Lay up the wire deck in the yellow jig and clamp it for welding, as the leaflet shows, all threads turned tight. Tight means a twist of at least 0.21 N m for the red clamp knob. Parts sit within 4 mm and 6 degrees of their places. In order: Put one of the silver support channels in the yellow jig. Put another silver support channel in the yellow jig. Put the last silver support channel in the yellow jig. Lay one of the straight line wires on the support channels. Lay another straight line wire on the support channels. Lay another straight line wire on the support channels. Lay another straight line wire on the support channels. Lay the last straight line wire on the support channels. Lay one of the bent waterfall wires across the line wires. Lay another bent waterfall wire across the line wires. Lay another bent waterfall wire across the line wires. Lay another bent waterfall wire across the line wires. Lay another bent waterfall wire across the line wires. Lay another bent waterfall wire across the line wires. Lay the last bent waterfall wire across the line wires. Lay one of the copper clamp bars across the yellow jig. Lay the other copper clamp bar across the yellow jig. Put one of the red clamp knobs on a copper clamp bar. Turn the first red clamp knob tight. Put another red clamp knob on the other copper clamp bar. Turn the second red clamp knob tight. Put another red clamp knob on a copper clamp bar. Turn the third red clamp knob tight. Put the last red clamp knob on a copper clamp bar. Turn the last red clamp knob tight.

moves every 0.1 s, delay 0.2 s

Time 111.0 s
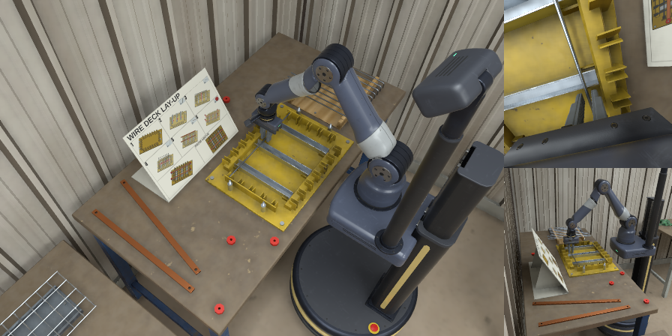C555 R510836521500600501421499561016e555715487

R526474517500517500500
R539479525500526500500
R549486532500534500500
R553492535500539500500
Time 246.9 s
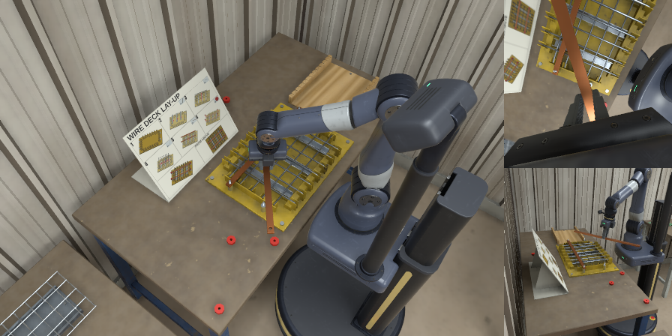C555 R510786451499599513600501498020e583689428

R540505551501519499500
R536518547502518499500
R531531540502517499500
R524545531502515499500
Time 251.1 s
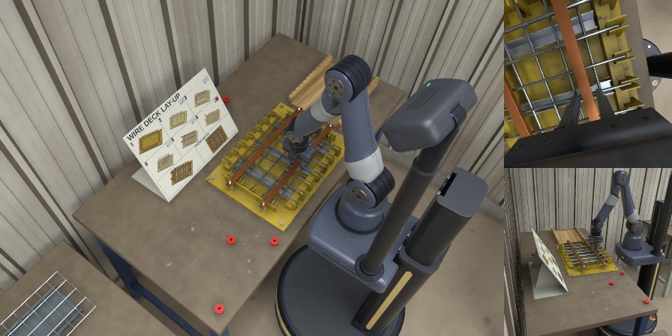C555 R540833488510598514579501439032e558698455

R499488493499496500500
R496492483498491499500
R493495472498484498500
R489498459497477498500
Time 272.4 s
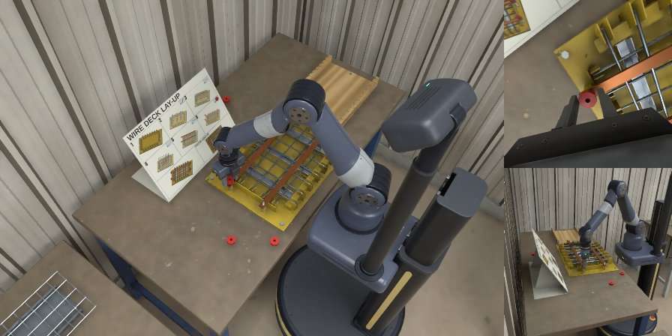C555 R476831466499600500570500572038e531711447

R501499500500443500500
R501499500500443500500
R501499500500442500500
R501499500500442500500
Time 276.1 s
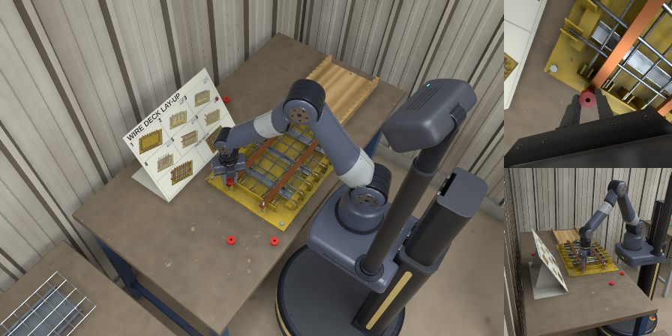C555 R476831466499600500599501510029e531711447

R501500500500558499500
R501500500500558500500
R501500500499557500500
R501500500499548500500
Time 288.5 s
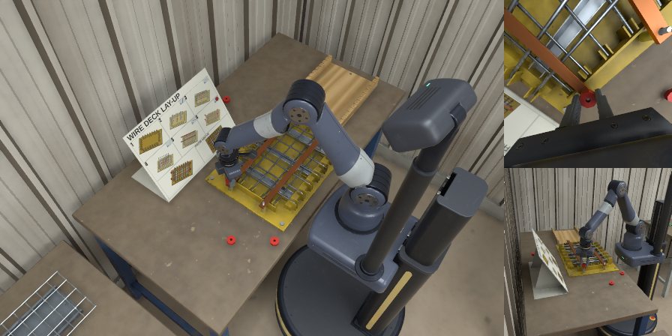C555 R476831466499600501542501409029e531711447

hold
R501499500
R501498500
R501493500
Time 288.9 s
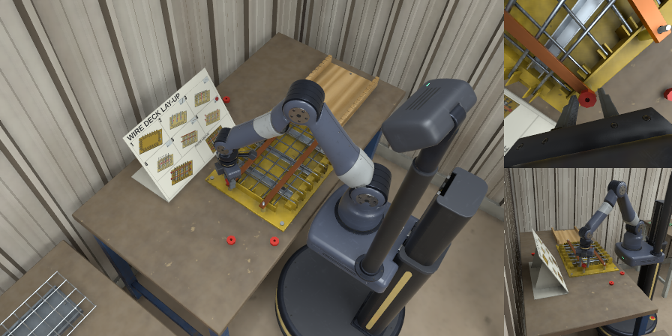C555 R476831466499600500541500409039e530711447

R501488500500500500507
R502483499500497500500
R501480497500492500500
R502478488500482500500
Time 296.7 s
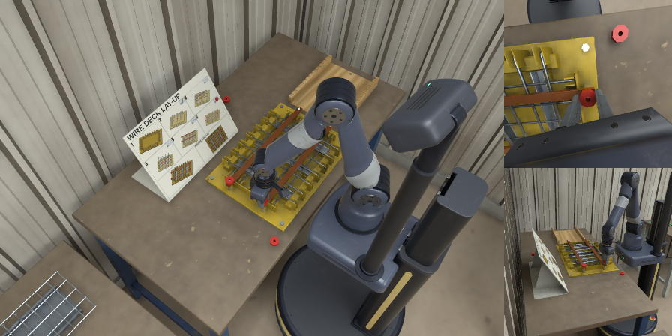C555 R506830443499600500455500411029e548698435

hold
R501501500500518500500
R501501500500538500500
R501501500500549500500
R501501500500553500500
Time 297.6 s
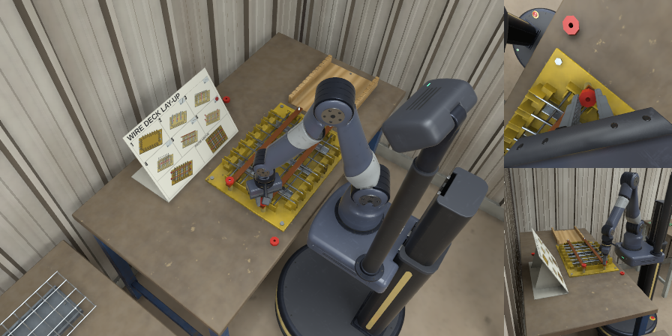C555 R506830443499600500402499478029e547698435

R502501500500555500500
R502501499500557500500
R501501499500557500500
R501501499500557500500
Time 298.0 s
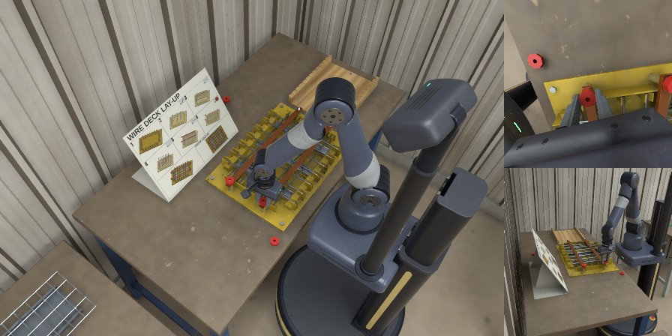C555 R506830443499600500419499559029e547698435

R501501499500556500500
R501501499500556500500
R501501499500555500500
R501501499500557500500
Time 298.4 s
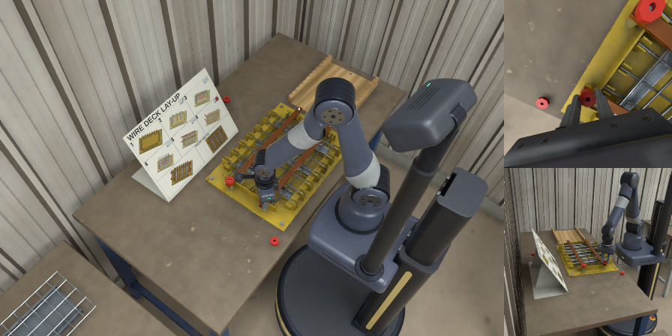C555 R506830443499600500492500600029e547698435

R501501499500556500500
R501501499500556500500
R501501499500557500500
R501501500500557500500
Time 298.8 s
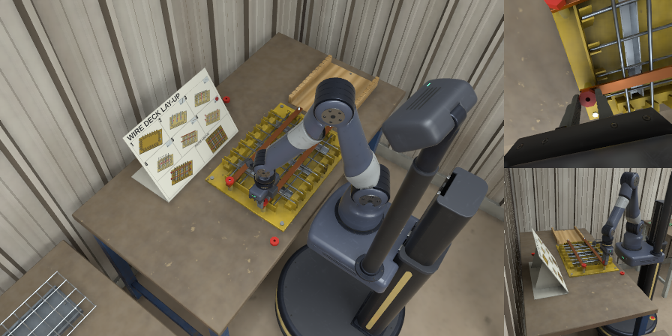C555 R506830443499600500568500573029e547699435

R501501500500556500500
R501501500500556500500
R501501500500556500500
R501501500500556500500
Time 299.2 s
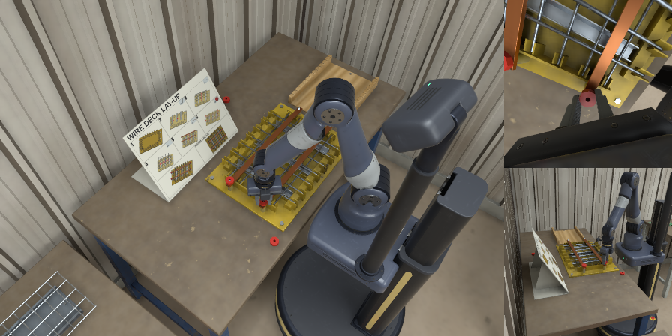C555 R506830443499600500600501496029e547699435

R501501500500556500500
R501501500500555500500
R501501500500548500500
R501501500500538500500
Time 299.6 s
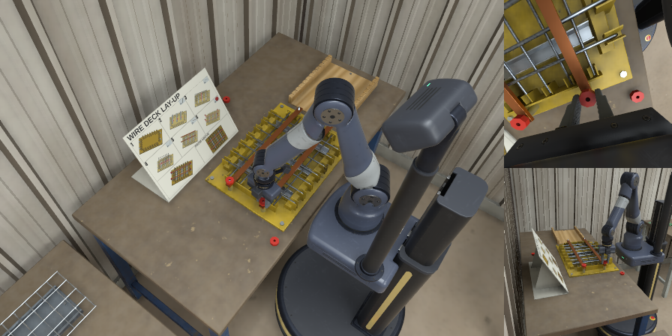C555 R506830443499600500564501423029e547699435

R501501500500526500500
R501501500500515500510
R501501500500508500500
hold
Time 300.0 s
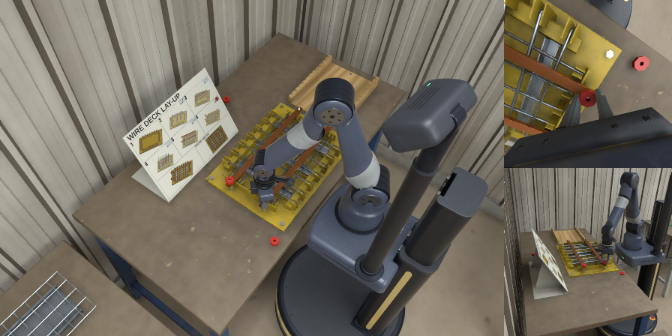C555 R506830443499600500512500401029e547699435

hold
hold
hold
R501499500500481500500
R501499500500461500500
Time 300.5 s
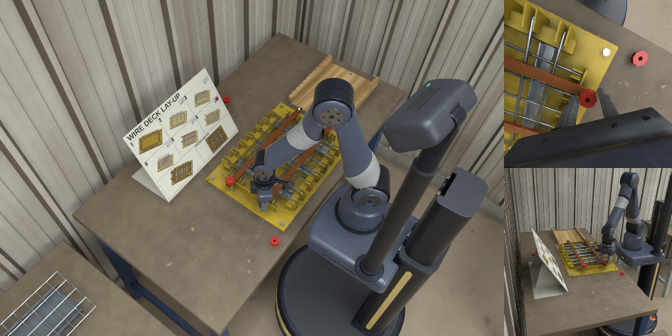C555 R506831443499600500505500400039e546699435

R501499501500449501500
R501500501500445501500
R501500500500443500500
R501500500500442499500
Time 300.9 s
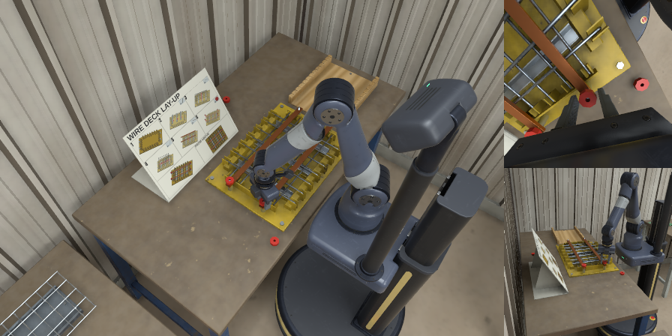C555 R506830443499600500560501420039e547699435

R501499500500443500500
R501499501500442500500
R501500501500442500500
R501500500500443500500
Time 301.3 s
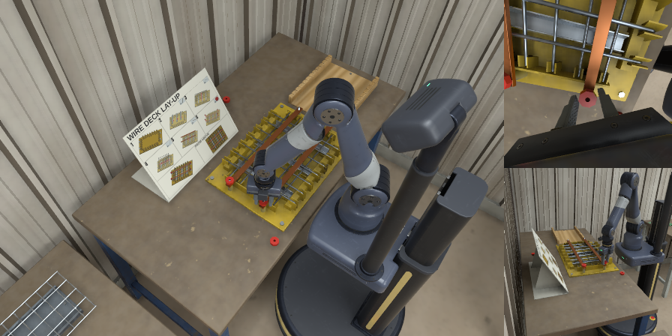C555 R506830443499600500600501495039e547699435

R501500500500442500500
R501499500500442500500
R501499501500442500500
R501500501500443500500
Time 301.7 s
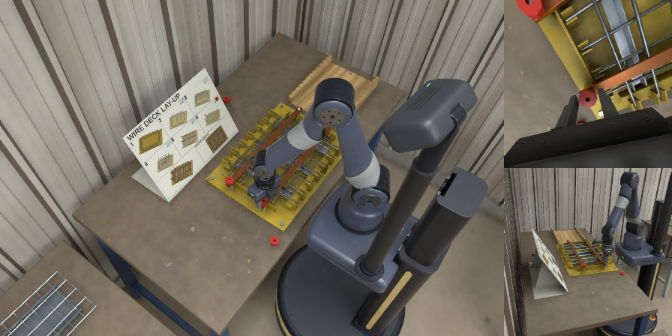C555 R506831443499600500567501574039e547699435

R500500500500443500500
R500500500500442500500
R501499500500443500500
R501499500500443500500
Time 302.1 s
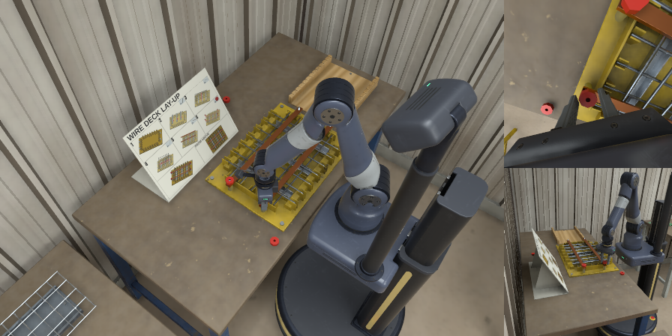C555 R506830443499600500486500599039e547699435

R501500500501442500500
R501500501501442500500
R501499501500442500500
R501499501500443500500
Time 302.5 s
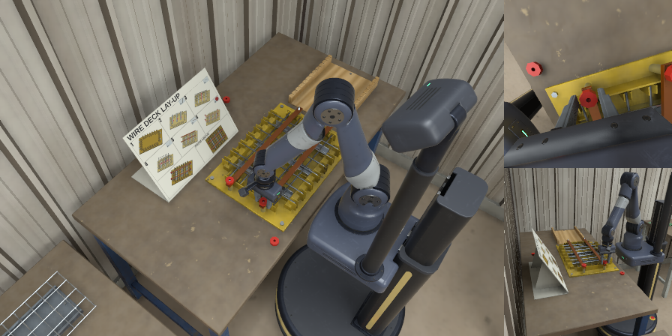C555 R506831443499600500415499553039e547699435

R501500500500443500500
R500500500500443500500
R500500500500446500500
R501499500500453500461
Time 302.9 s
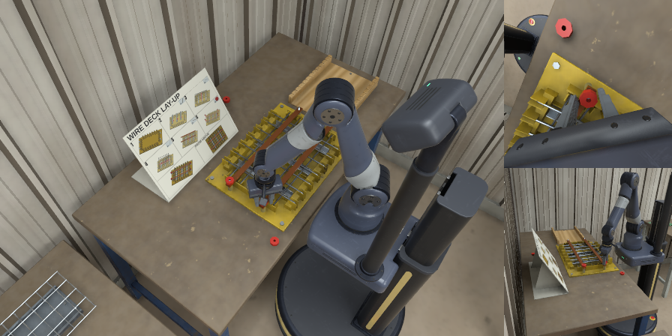C555 R506830443499600500405499469039e547699435

R501499500500472500500
R501500501500491500500
hold
hold
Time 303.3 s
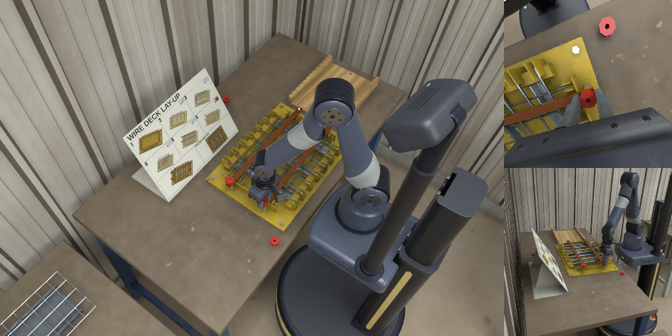C555 R506830443499600500436500424029e547699435

hold
R500500501500519500500
R500500501500539500500
R501500501500550500500
R501500501500556500500
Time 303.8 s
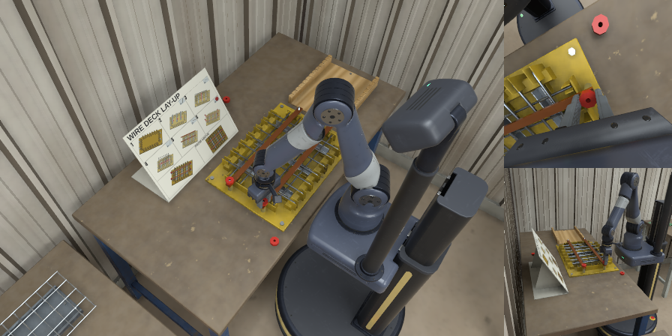C555 R506830443499600500422500437029e547699435

R501500501500558500500
R501500501500559500500
R501500501500558500500
R501500501500559500500
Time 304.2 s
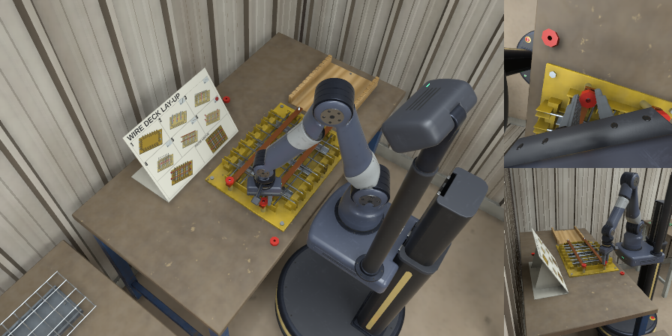C555 R506830443499600500401499515029e547699435

R502500501500559500500
R502500501500559500500
R502500501500558500500
R502500500500558500500
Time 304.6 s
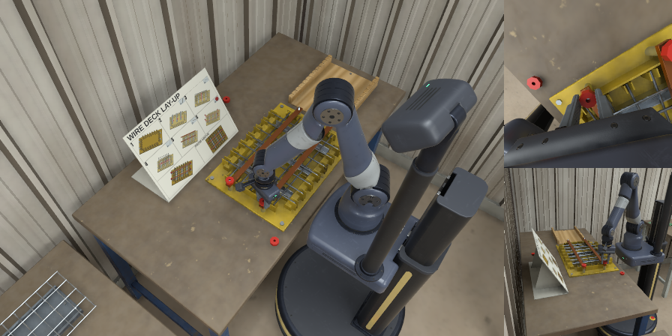C555 R505830443499600500449500586029e547699435

R502500500500559500500
R502500500500559500500
R502500500500558500500
R502500500500558500500
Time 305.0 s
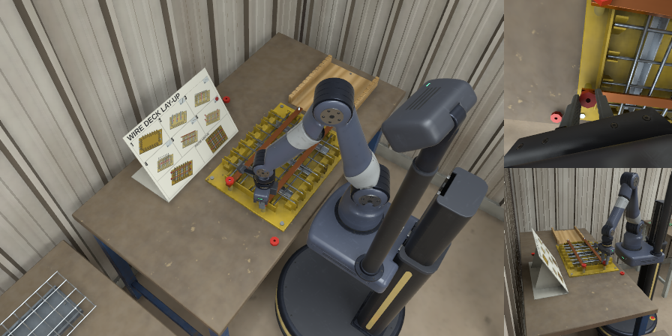C555 R505830443499600500534500594029e547699435

R502500499500558500500
R502500499500558500500
R502500499500558500500
R502500499500558500500
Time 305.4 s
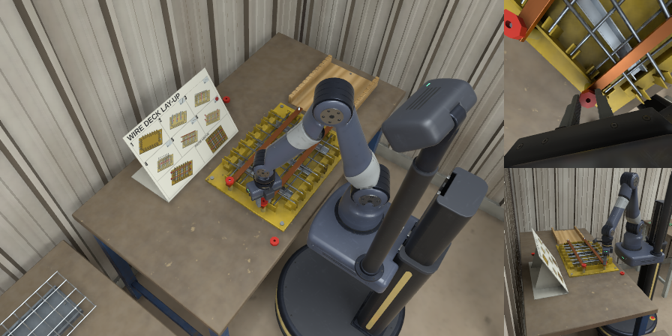C555 R506831443499600500594501534029e546699435

R501500499500558500500
R501500499500558501500
R501500499500559501500
R501500499500558500500
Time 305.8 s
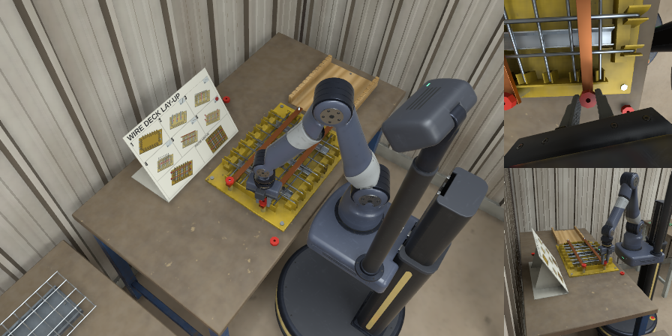C555 R506831443499600500587501450029e546699435

R500500499500549500500
R500500499500538501500
R500500500500527500500
R500500500500517500510
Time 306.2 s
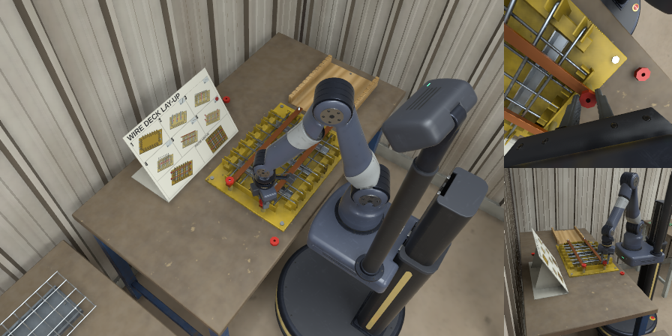C555 R506831443499600500527500404029e546699435

R500500500500508500509
hold
hold
hold
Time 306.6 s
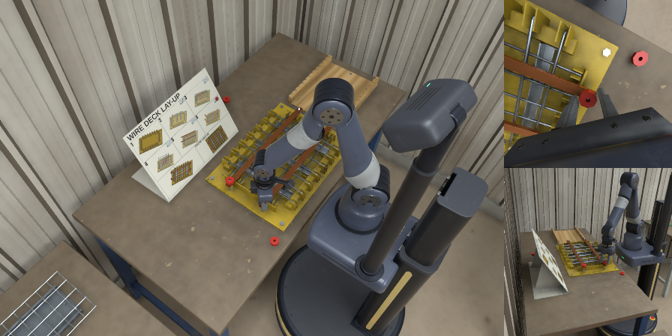C555 R506831443499600500505500400038e546699435

hold
R501499500500481501500
R501499500500461501500
R501500500500450500500
R501500501500445500500
R501500501500443500500
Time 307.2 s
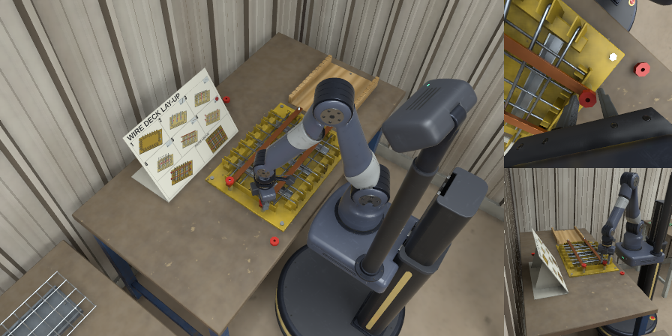C555 R506831443499600500534500406038e547699435

R501499500500442500500
R500499500500443500500
R500500500500442500500
R501500500500441500500
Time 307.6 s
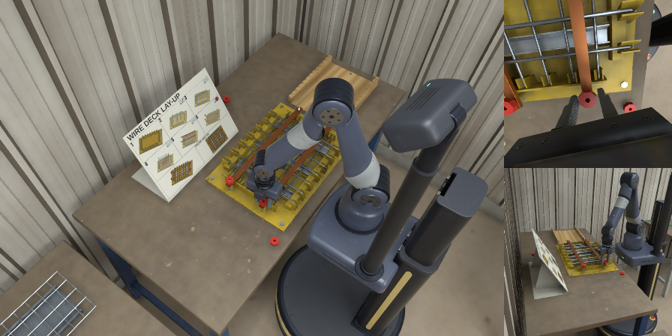C555 R506831443499600500593501463038e546699435

R501499501500443500500
R501499501500443500500
R501500500500443500500
R501500500500441500500
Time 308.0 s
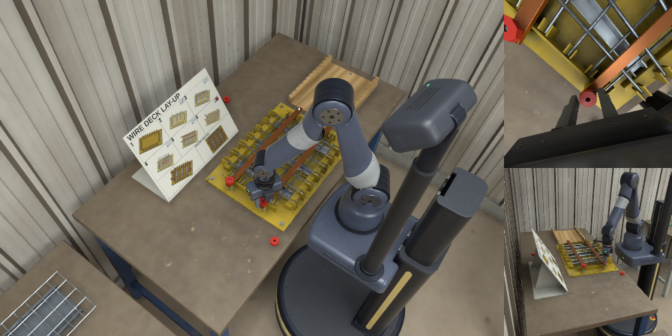C555 R506831443499600500587501549038e546699435

R501500500500442500500
R501499501500443500500
R501499501500443500500
R500500500500443500500
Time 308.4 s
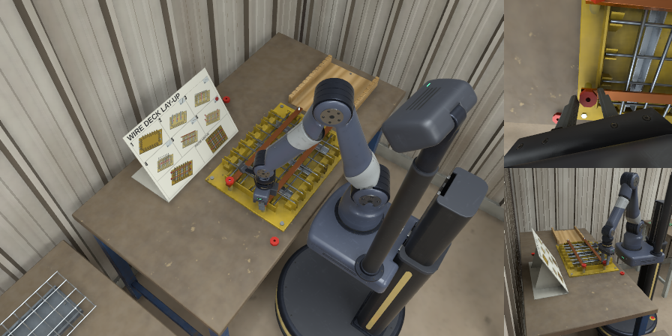C555 R506831443499600500518500598038e546699435

R500500500500441500500
R501500500500442500500
R501499501500442500500
R501499501500441500500
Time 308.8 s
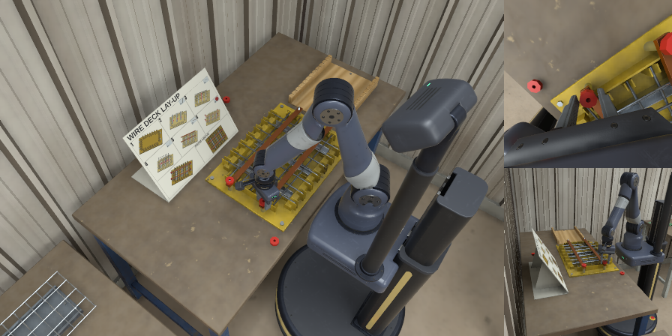C555 R506831443499600500436499577038e546699435

R501500500500441500500
R501500500500442500500
R501499500500443500500
R500499501500447500500
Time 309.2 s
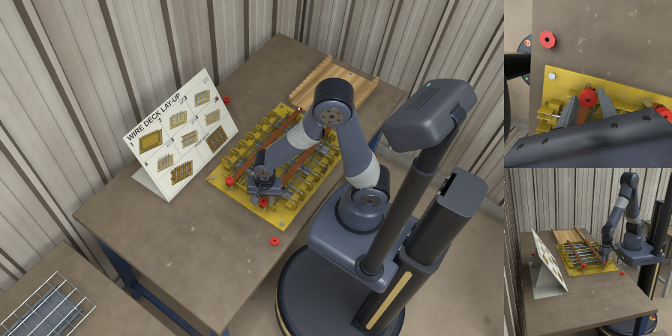C555 R506831443499600500400499499038e546699435

R500500500500453501462
R501500500500472501500
R501499500500491500500
hold
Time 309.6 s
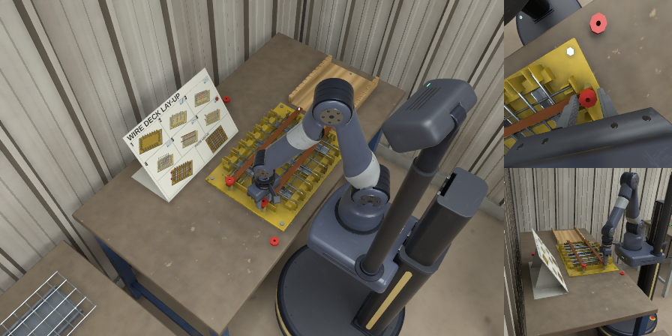C555 R506831443499600500431499428033e546699435

hold
hold
R500499501500520500500
R500499501500540500500
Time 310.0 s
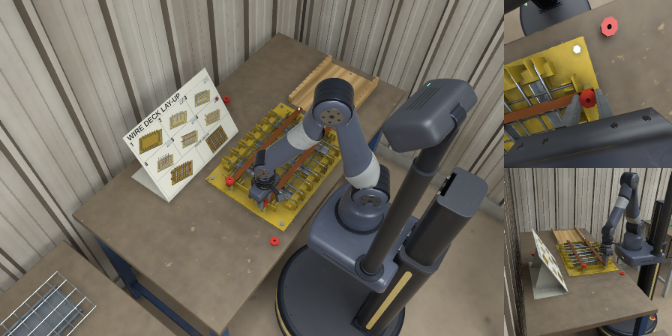C555 R506831443499600500437500422029e546699435

R500499501500550500500
R501499501500555500500
R501499501500557500500
R501499501500558500500
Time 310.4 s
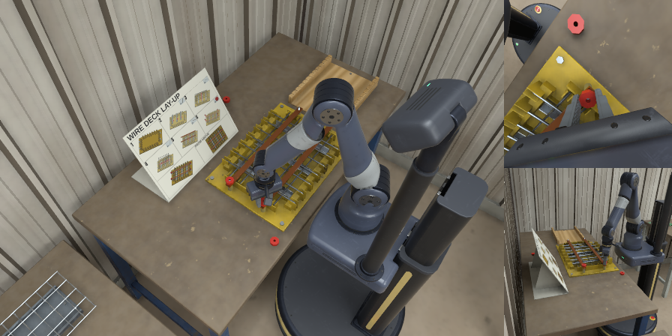C555 R506831443499600500404499471029e546699435

R501499501500559500500
R501499501500559500500
R501499501500558500500
R501499501500557500500
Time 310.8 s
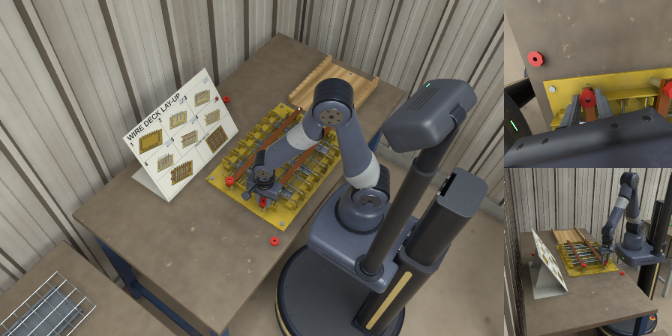C555 R506831443499600500417499556029e546699435

R501499500500558500500
R502499500500558500500
R502499500500558500500
R502499500500557500500
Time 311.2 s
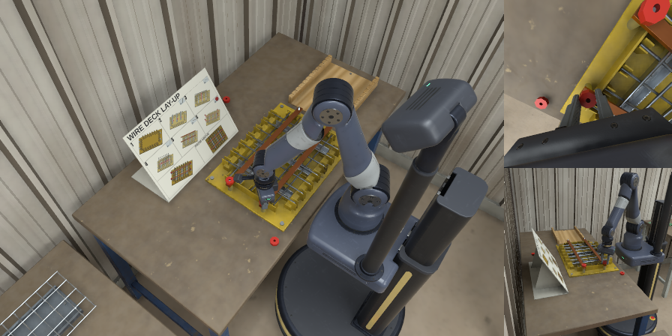C555 R505831443499600500490500600029e546699435

R502499500500558500500
R502499500500558500500
R501499500500558500500
R501499500500559500500
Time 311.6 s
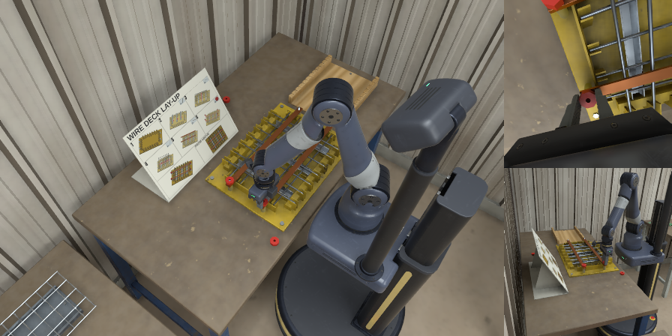C555 R505831443499600500570501572029e546699435

R501499499500558500500
R501499499500558500500
R501499499500558500500
R501499499500558500500
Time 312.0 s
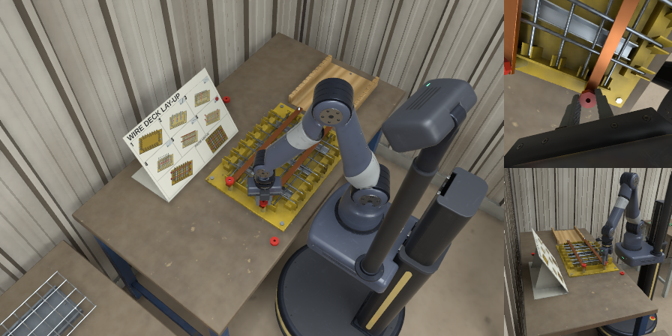C555 R506831443499600500600501492029e546699435

R501499499500558500500
R501499500500557500500
R500499500500549500500
R500499500500539500500
